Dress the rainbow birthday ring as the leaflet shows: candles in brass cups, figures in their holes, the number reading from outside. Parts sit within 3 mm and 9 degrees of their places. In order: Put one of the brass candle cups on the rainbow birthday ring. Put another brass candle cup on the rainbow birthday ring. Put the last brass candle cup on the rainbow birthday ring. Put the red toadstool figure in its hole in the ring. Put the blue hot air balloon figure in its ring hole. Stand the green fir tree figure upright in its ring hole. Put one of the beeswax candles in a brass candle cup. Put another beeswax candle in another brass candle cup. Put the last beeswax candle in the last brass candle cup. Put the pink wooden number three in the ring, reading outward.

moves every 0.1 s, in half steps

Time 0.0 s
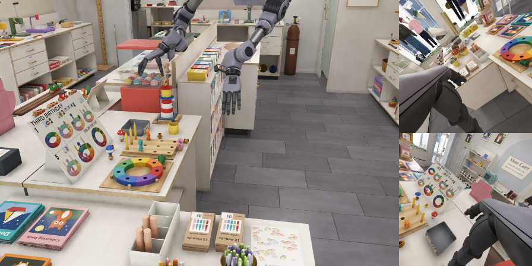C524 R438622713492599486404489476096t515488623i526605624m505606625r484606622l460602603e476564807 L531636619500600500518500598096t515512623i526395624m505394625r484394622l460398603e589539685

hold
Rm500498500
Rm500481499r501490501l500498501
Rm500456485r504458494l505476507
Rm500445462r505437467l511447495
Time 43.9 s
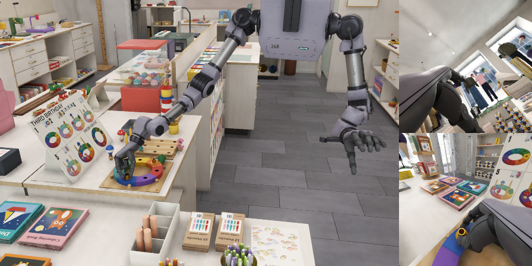C524 R425688564515582445402506481007t516530625i522559625m505545565r488542557l472540552e504616638 L618629482491545411503589545096t515512623i526395624m505394625r484394622l460398603e671635605

Rt498497500i500504500
Rt499493500i501507500m500499503r500499502l500499502
Rt498491500i501507500m500499505r500499505l500499504
Rt498491500m500499507r500499506l500498505
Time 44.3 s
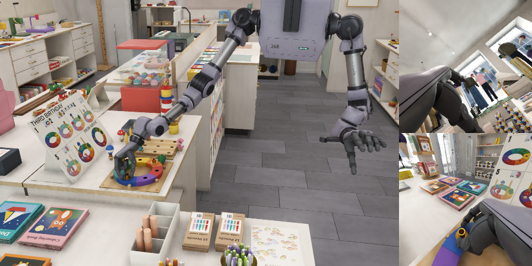C524 R425688564515582445402506482015t516525624i522567625m505544568r489541561l473538555e504616638 L618629482491545411503589545096t515512623i526395624m505394625r484394622l460398603e671635605

Rm500500506r500499505l500499505
Rt498495500r500499504
Rt498496500m500500502l500500502
hold
Rt498497500m500500501l500500501
Rt498498500
hold
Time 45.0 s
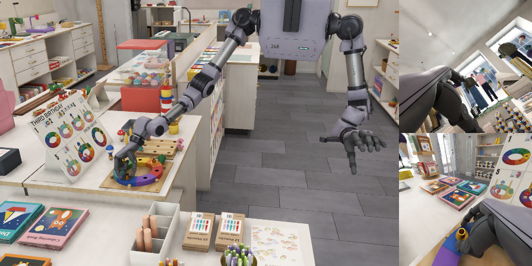C524 R425688564515582445402506482019t515522624i522568625m505543574r489540566l473538560e504616638 L618629482491545411503589545096t515512623i526395624m505394625r484394622l460398603e671635605

R503502504i500499500
R500492509t500504500i500495499m500500498r500500499l500500499
R497478519t500506499i499494498m500500497r500500497l500500497
R491462531500500500500t500502500i500503500m500500501r500500501l500500501
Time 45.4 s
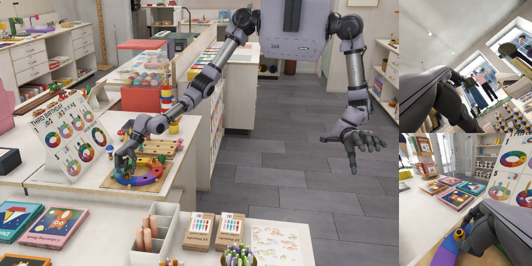C524 R425685566515582445402506482013t515526623i522563624m505544572r489540564l473538558e504618642 L618629482491545411503589545096t515512623i526395624m505394625r484394622l460398603e671635605

R487454543498502499500t500497501i501507501m500500502l500500501
R480456564494504499500t500492501i501510501r500500502
R475466584489506499500t500490501i501510501
R472474598488506498500t500491500i501509500
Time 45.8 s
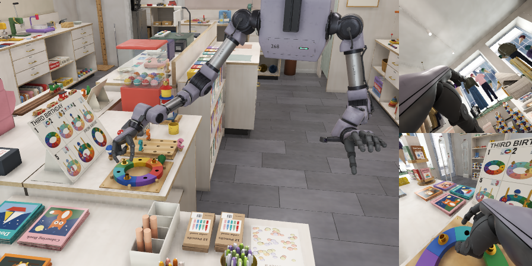C524 R420676581513579440401506485028t515517625i523576626m505544574r489540566l473538559e502621660 L618629482490545411503589545096t515512623i526395624m505394625r484394622l460398603e671635605

R469476603488508498500
R466480600488508498500
R465482599486508497500
R458482600488508498500
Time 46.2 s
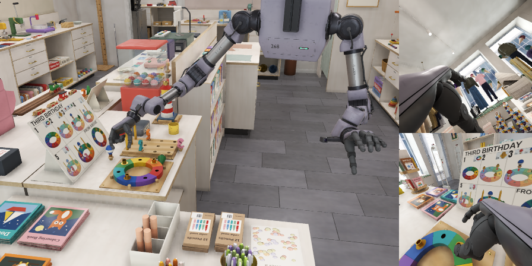C524 R413672602510573433401506491034t515513624i523580625m505544574r489540566l473538559e497617682 L618629482490545411503589545096t515512623i526395624m505394625r484394622l460398603e671635605

R448484597489508499500
R437488587492506498500
R426492581496506500500
R425496580500504500500
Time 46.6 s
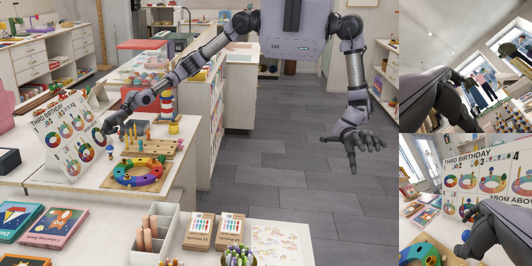C524 R400670620507570429400505495034t515513624i523580625m505544574r489540566l473538559e490607691 L618629482490545411503589545096t515512623i526395624m505394625r484394622l460398603e671635605

R430500583503502499500
R451502590506502501500
R476504598509500500500
R499510607512498499500
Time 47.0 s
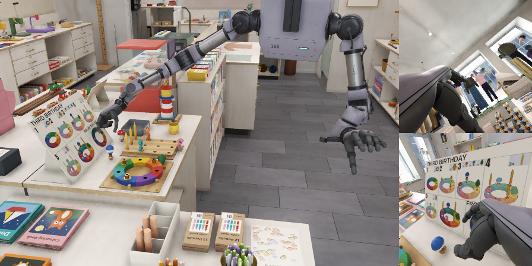C524 R392670640507573432400506496034t515513624i523580625m505544574r489540566l473538559e484599692 L618629482490545411503589545096t515512623i526395624m505394625r484394622l460398603e671635605

R511508609512498502500
R518508604512498502500
R524508602513498500500
R521506594512498499500
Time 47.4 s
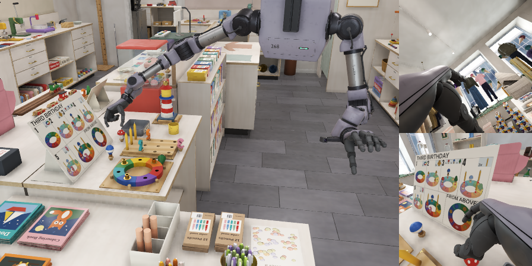C524 R396672662507579439400505495034t515513624i523580625m505544574r489540566l473538559e483589704 L618629482490545411503589545096t515512623i526395624m505394625r484394622l460398603e671635605

R519504586509498500500
R513504567507498499500
R510502546505498498500
R507502522503498499500
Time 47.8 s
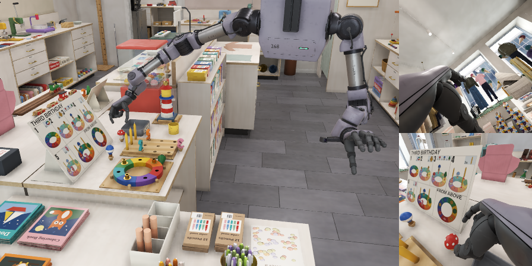C524 R399673675507582443400505495034t515513624i523580625m505544574r489540566l473538559e483583708 L618629482490545411503589545096t515512623i526395624m505394625r484394622l460398603e671635605

hold
hold
hold
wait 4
R503512490
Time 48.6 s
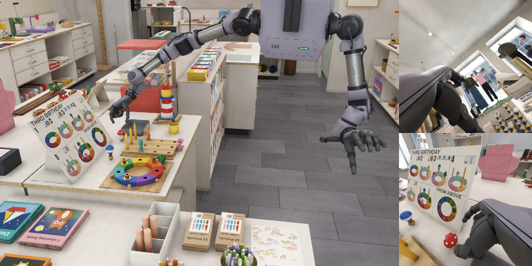C524 R399673675507582443400505494034t515513624i523580625m505544574r489540566l473538559e483583709 L618629482491545411503589545096t515512623i526395624m505394625r484394622l460398603e671635605

R504524479
R503532472
R503532472502500501500
R504532475
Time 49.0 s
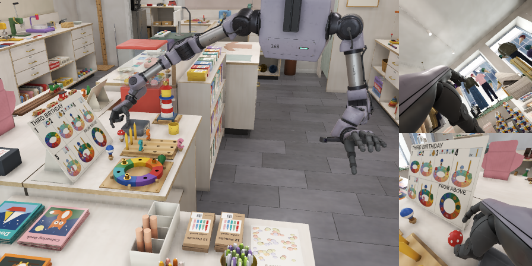C524 R399679670508582443400505494034t515513624i523580625m505544574r489540566l473538559e484590706 L618629482491545411503589545096t515512623i526395624m505394625r484394622l460398603e671635605

R505532478t500502500i500498500
R503528481t501505500i500496500m500500499r500500499
R501524485t500501500i500499500m500500499r500501500
R500516491m500500501
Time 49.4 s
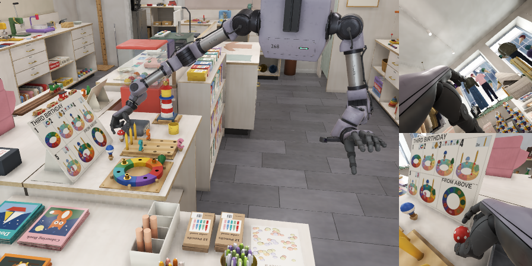C524 R400685666508582444400505494029t515516624i523577625m505544574r489540566l473538559e486596700 L618629482491545411503589545096t515512623i526395624m505394625r484394622l460398603e670635605

Rm500500501
hold
Rr500499500
hold
hold
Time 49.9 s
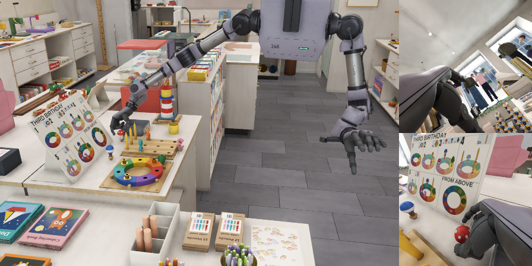C524 R400686666507582444400505494031t515515624i523578625m505544575r489540566l473538559e486597700 L618629482491545411503589545096t515512623i526395624m505394625r484394622l460398603e671635605

R501498503t500503500i500497500
R500498504t500504500m500500499r500500499
R500500504t500508499i499493499m500500497r500500497l500500498
Rt500502500i500498500m500500499r500501500l500500501
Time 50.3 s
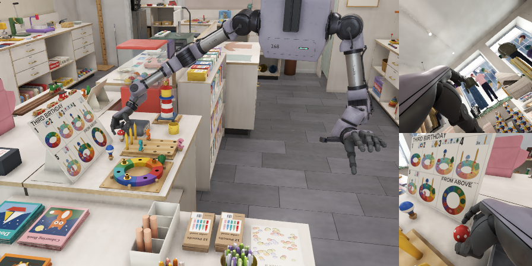C524 R400685667507582444400505494025t515519624i523574625m505544573r489540565l473538559e486597700 L618629482491545411503589545096t515512623i526395624m505394625r484394622l460398603e671635605

Rt500503500i500497500m500500501r500500501l500500501
Rt500503501i500497501
hold
Rt500500499i500501500
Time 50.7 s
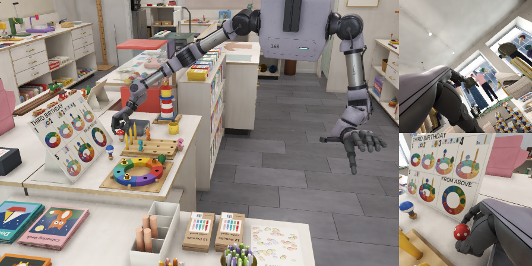C524 R400685667507582444400505494021t515521625i523572626m505544574r489540566l473538560e486597700 L618629482491545411503589545096t515512623i526395624m505394625r484394622l460398603e671635605

Rt501504499i500496499m500500499r500500499l500500499
Rt500508498i499492498m500500497r500500497l500500497
hold
R500496500t500508499i499492498m500500497r500500497l500500497
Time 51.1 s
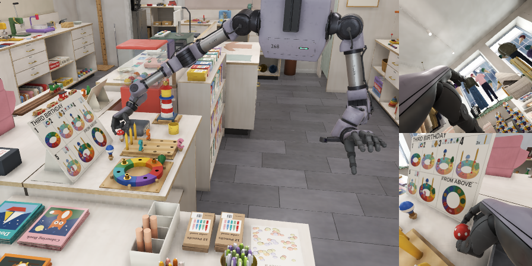C524 R400685667507582444400505494020t514523624i523571625m505544572r489540564l473538557e486597700 L618629482491545411503589545096t515512623i526395624m505394625r484394622l460398603e671635605

R498478499t501508499m500500497r500500497l500500498
R497458496t502508499m500500497l500500498
R493444474498498499500m500500497r500500497l500500498
R489440447496498498500
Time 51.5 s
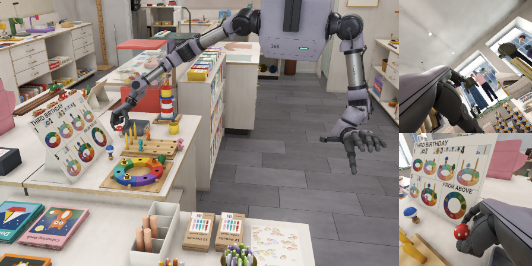C524 R399678665508582444400505494019t514523624i523571625m505544568r489540560l473538555e485590706 L618629483490545411503589545096t515512623i526395624m505394625r484394622l460398603e671635605

R482442421496496500500m500500497r500501497l500501498
R481446407494496499500
R483450397494496499500m500500497r500501498l500501498
R491458396496496500500
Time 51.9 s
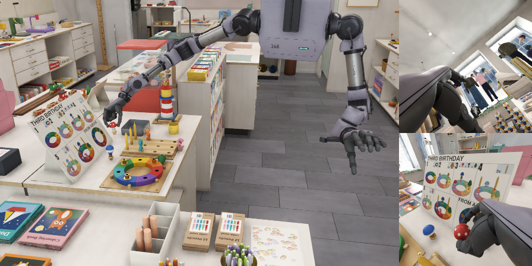C524 R396666646510580441401506490020t515523624i523571625m505544565r488541557l473539553e483590704 L618629482491545411503589545096t515512623i526395624m505394625r484394622l460398603e670635605

R503466394496494500500
R516472391496494500500m500501499r500502499l500501499
R530482394497494501500
R540492397499494502500
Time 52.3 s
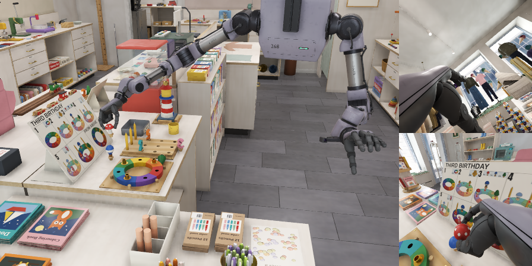C524 R398660624513579440401506486020t515523624i523571625m505545563r488543556l472540551e485597696 L618629482491545411503589545096t515512623i526395624m505394625r484394622l460398603e670635605

R548498394499494502500
R551500398498494499500
R554500400498494499500
R554502404499492502500
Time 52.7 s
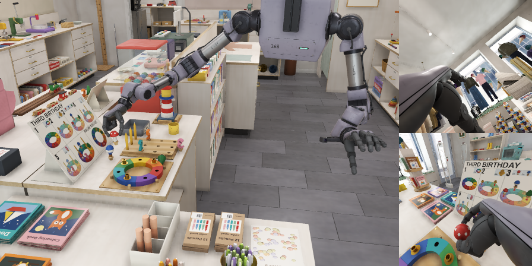C524 R408660602516579440402506482020t515523624i523571625m505545563r488543556l472540551e490608686 L618629482491545411503589545096t515512623i526395624m505394625r484394622l460398603e670635605

R559506402501492503500
R563510409502494501500
R571516415503494499500
R577522421503494499500
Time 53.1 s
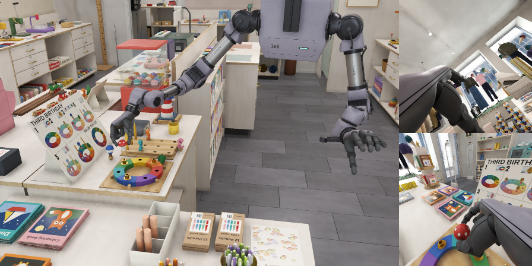C524 R422662583518580442403505477020t515523624i523571625m505545563r488543556l472540551e497618673 L618629482491545411503589545096t515512623i526395624m505394625r484394622l460398603e670635605

R582526425504494502500
R582532432505494503500
R574538444504494500500
R561544455504496500500
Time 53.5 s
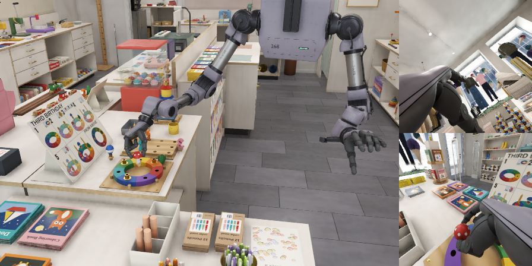C524 R438669568520581445404505473020t515523624i523571625m505545563r488543556l472540551e509626661 L618629482491545411503589545096t515512623i526395624m505394625r484394622l460398603e670635605

R535544475
R514540489
R503526499
hold
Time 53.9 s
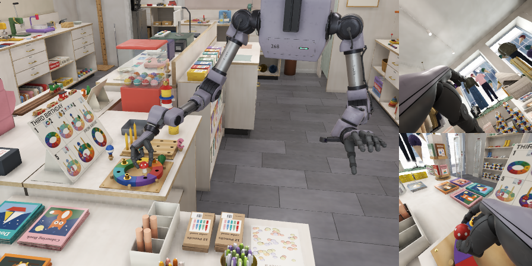C524 R443677564520582447404505472020t515523624i523571625m505545563r488543556l472540551e514628657 L618629482491545411503589545096t515512623i526395624m505394625r484394622l460398603e670635605

hold
R500500500
hold
R500500500499500502500
R502502501500500504500
R502504501499500506500
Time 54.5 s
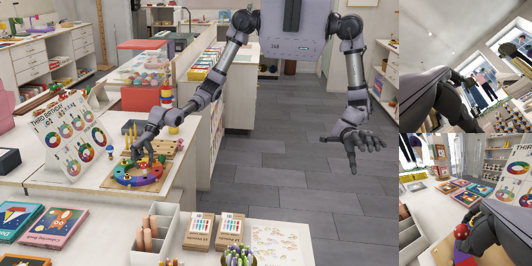C524 R443677565519582447404504472020t515523624i523571625m505545563r488543556l472540551e514628657 L618629482491545411503589545096t515512623i526395624m505394625r484394622l460398603e671635605

R503502499497500505500
R503502499497500505500
R503502499499500506500
R503504499499500506500
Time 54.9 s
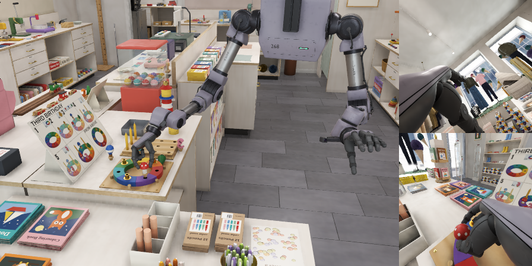C524 R444677565515582445404499472020t515523624i523571625m505545563r488543556l472540551e516629657 L618629482491545411503589545096t515512623i526395624m505394625r484394622l460398603e671635605

R502504501497500505500
R500508500
R500510500
R500510500
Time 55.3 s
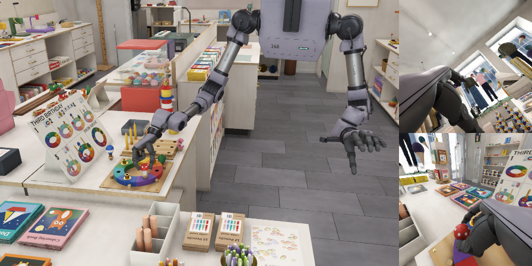C524 R444679564513582445404497472020t515523624i523571625m505545563r488543556l472540551e517629657 L618629482491545411503589545096t515512623i526395624m505394625r484394622l460398603e671635605

R500508500
hold
hold
hold
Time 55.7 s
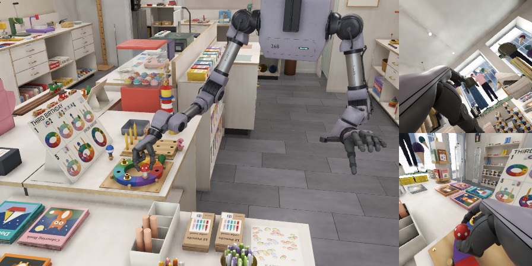C524 R444680564513582444404497472020t515523624i523571625m505545563r488543556l472540551e517629657 L618629482491545411503589545096t515512623i526395624m505394625r484394622l460398603e671635605

R500504500
R500508500
R500510500
R500508500t502506499i499494499
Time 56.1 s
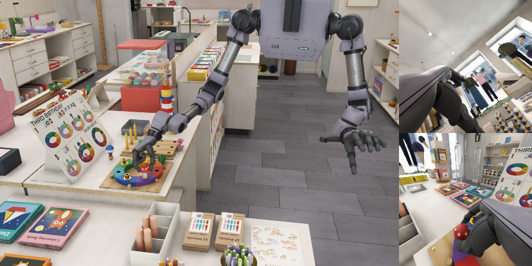C524 R444681564513582445404497472020t515523624i523571625m505545563r488543556l472540551e517629657 L618629482491545411503589545096t515512623i526395624m505394625r484394622l460398603e671635605

R500506500t501502500i500498500
Rt500499500i500501500
hold
Rt500499500i500501500
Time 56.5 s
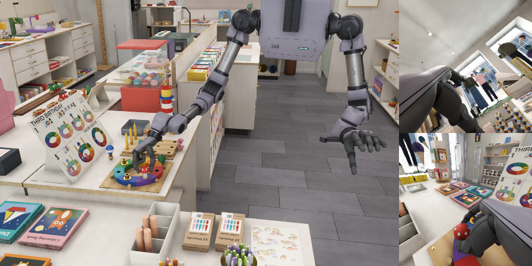C524 R444682564513582444404497472022t515522624i523572625m505545563r488543556l472540551e517629656 L618629482491545411503589545096t515512623i526395624m505394625r484394622l460398603e671635605

Rt500499500i500501500
Rt500497500i500503500
Rt500493500i501506500m500499503r500499503l500499502
Rm500499507r500499505l500499504
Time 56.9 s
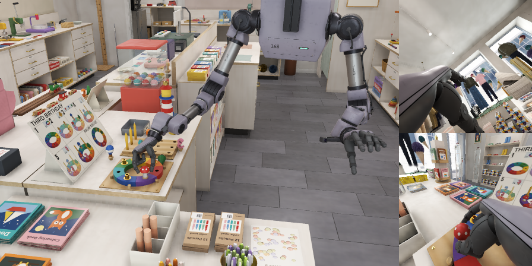C524 R444682565513582445404497472027t515519624i523576625m505544564r488543556l472540551e517629656 L618629482491545411503589545096t515512623i526395624m505394625r484394622l460398603e671635605

Rm500498507r500499505l500499504
Rt500498500m500500506r500499505l500499505
Rm500500504r500499505l500499504
Rm500501503r500499504l500499503
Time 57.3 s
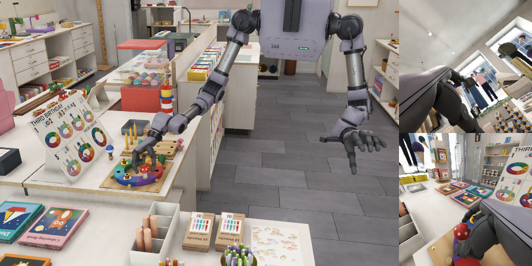C524 R444682564513582445404497472032t515514624i523579625m505543572r489541563l473538557e517629656 L618629482491545411503589545096t515512623i526395624m505394625r484394622l460398603e671635605

Rl500500502
Rm500500501l500500501
hold
hold
R498486508t500499500i500501500
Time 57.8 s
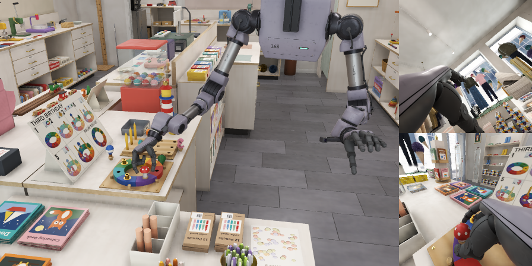C524 R444682565513582445404497472032t515514624i523579625m505543574r489540566l473538559e517629656 L618629482491545411503589545096t515512623i526395624m505394625r484394622l460398603e671635605

R494472520
R488460532
R482456543t500501500
R463466559499504497500i500499500
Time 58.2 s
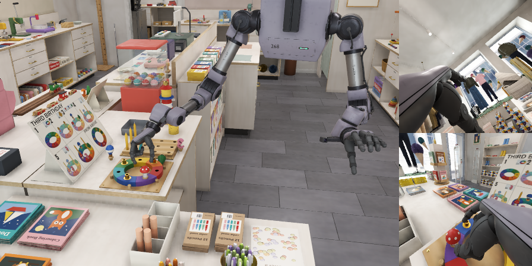C524 R441674572513582444404497473033t515514624i523579625m505543574r489540566l473538559e514629665 L618629482490545411503589545096t515512623i526395624m505394625r484394622l460398603e671635605

R444480574497508496500
R430492583497508496500
R430498583497508494500
R427500584497510494500
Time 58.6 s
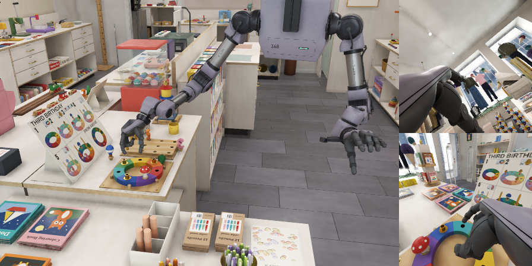C524 R427672589512580442402500479032t515514624i523579625m505543574r489540566l473538559e505623678 L618629482490545411503589545096t515512623i526395624m505394625r484394622l460398603e671635605

R426500586498510495500
R427500584497510496500
R427500584497510496500
R426500586497510496500
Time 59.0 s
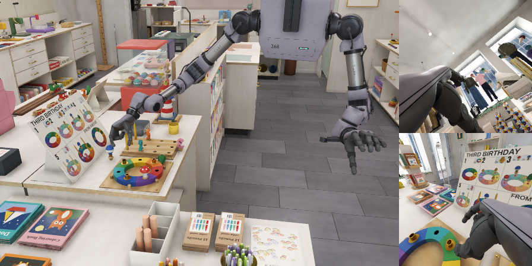C524 R412672607511579439401503486032t515514624i523579625m505543574r489540566l473538559e496614687 L618629482490545411503589545096t515512623i526395624m505394625r484394622l460398603e671635605

R427500584498510495500
R433500578498510495500
R440500568497508496500
R455500553499506497500
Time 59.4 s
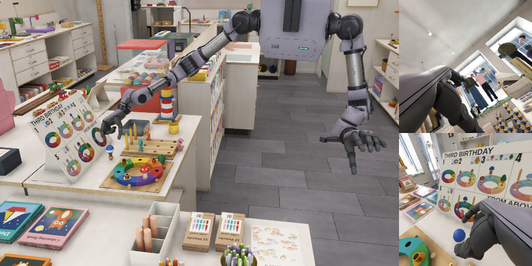C524 R398672623509577437400505492032t515514624i523579625m505543574r489540566l473538559e489606689 L618629482490545411503589545096t515512623i526395624m505394625r484394622l460398603e671635605

R468500535499506497500
R483500520
hold
hold
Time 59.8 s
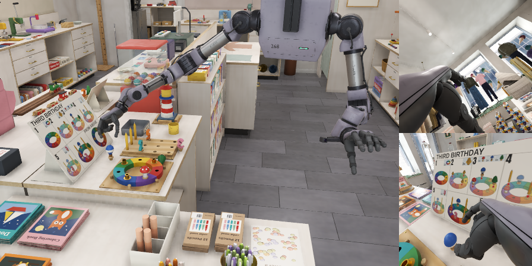C524 R395672627509577436400506494032t515514624i523579625m505543574r489540566l473538559e487604688 L618629482491545411503589545096t515512623i526395624m505394625r484394622l460398603e671635605

hold
R503512490
R503524481
R505530473
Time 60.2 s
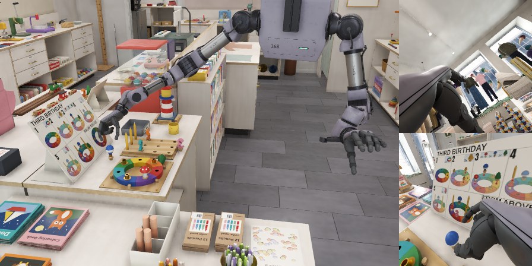C524 R396675624509577436400507494032t515514624i523579625m505543574r489540566l473538559e487606685 L618629482491545411503589545096t515512623i526395624m505394625r484394622l460398603e670635605

R505532473
R504530475
R503528477t500501500i500499500
R502526479t501503500i500497500
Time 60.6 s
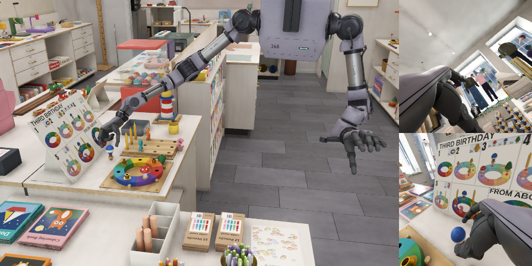C524 R397681619509577436400507494031t515515624i523578625m505543574r489540566l473538559e488608675 L618629482491545411503589545096t515512623i526395624m505394625r484394622l460398603e670635605

R502522483t501507499i500493499m500500498r500500499l500500499
R503512490t500501500i500499500m500500501r500500501l500500501
Rm500500501
Rm500500501l500500501
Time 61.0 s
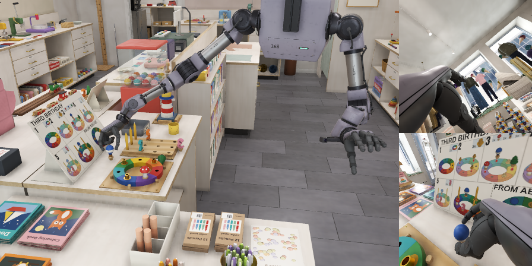C524 R397683617509577437400507494028t515517624i523576625m505543574r489540566l473538560e487608670 L618629482491545411503589545096t515512623i526395624m505394625r484394622l460398603e671635605

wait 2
Rt500504500i500497500
Rt500505500i500496500
Rt500505500i500496500
Rt500504500i500496500
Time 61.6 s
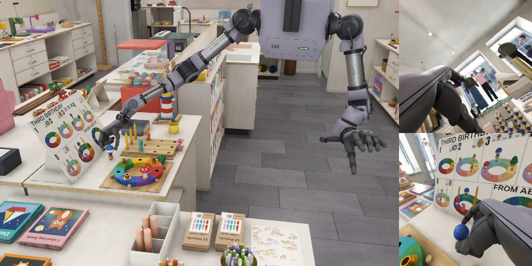C524 R397683617509577437400507494022t515521624i523573625m505543574r489540566l473538560e487608670 L618629482491545411503589545096t515512623i526395624m505394625r484394622l460398603e671635605

Rt500504500i500496500
Rt500504500i500496500
Rt500501500i500499500
Rt501505499i500495499m500500498r500500498l500500498
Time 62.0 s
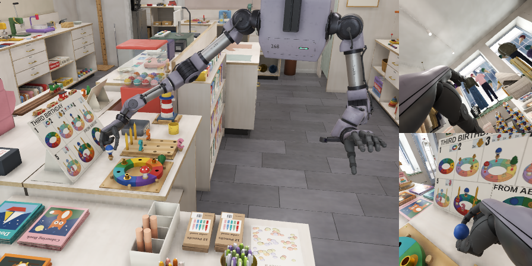C524 R397683617509577437400507494020t515523625i523571626m505543574r489540566l473538560e487608670 L618629482491545411503589545096t515512623i526395624m505394625r484394622l460398603e671635605

Rt501508498i500492498m500500497r500500497
Rm500500497r500500497l500500497
R498490499t500509498i499491498m500500497r500500497
R499468497m500500497r500500497l500500498
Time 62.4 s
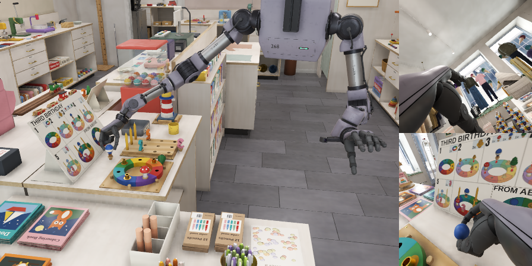C524 R397682617509577437400507494018t514524624i522570625m505544570r489541562l473538557e487608671 L618629482491545411503589545096t515512623i526395624m505394625r484394622l460398603e671635605

R506454483500498500500m500500497r500500497l500500498
R521452455500494500500t502508499m500500497r500500497l500500498
R535460424500490500500
R541472404500488500500m500500497r500501497l500501498
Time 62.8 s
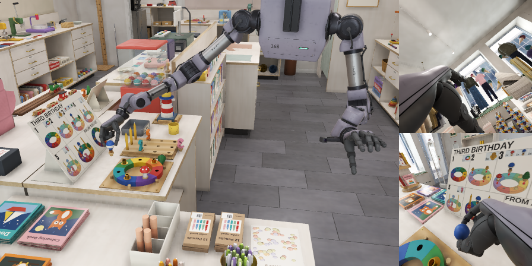C524 R402673606512577438401507489018t514524624i522569625m505544567r488541559l473538555e490611677 L618629482491545411503589545096t515512623i526395624m505394625r484394622l460398603e671635605

R544480397497486501500
R543480394497486501500t502509498m500500497r500501498l500501498
R542486402500488500500
R539496407500488500500m500501498r500501499l500501498
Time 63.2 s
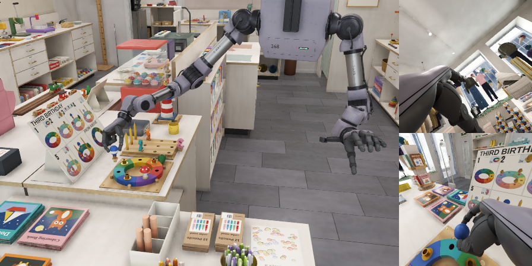C524 R410670585517577439402506480018t514524624i522569625m505544564r488542557l473539552e493614666 L618629482491545411503589545096t515512623i526395624m505394625r484394622l460398603e670635605

R530514430500490500500
R517528464
R506530489
hold
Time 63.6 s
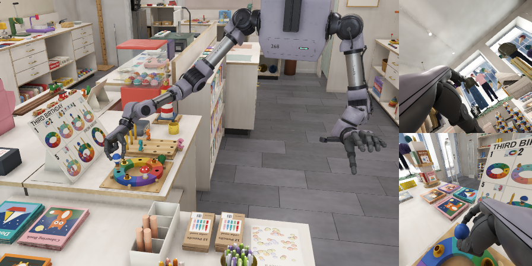C524 R414675578520577439403506477018t514524624i522569625m505545563r488543556l472540551e495615656 L618629482491545411503589545096t515512623i526395624m505394625r484394622l460398603e670635605

hold
hold
R500500500
Rt503508498l500501500
R501504498498500499500
